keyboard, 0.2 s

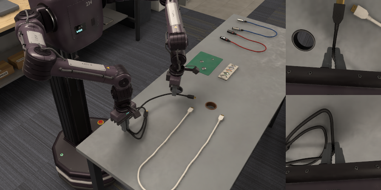R -75 926 825, 3 100 0, -68 2 -74, 6. L 156 902 1033, -1 100 0, -23 0 -97, 6. Base. Camera 956, 0 66 75, 100 0 0

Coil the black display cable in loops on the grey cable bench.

R> a7 f4 w9 e8 j1 z20 L> a1 f8 w1 e1 x6
